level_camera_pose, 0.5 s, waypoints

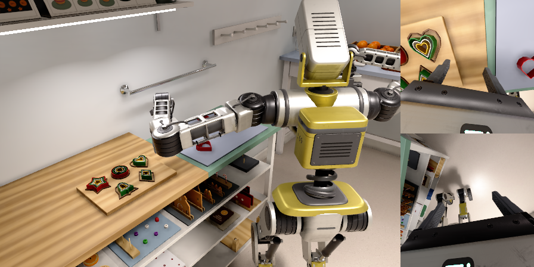R 594 521 1258, 0 100 0, 100 0 3, 110. L -159 651 1118, -1 100 -1, 92 1 39, 77. Base. Camera 722, -1 47 88, 100 3 0
R648630564500600500600500503110 L460663530499600499592501539077 B500500500

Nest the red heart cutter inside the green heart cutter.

L498666552500600500599500513077
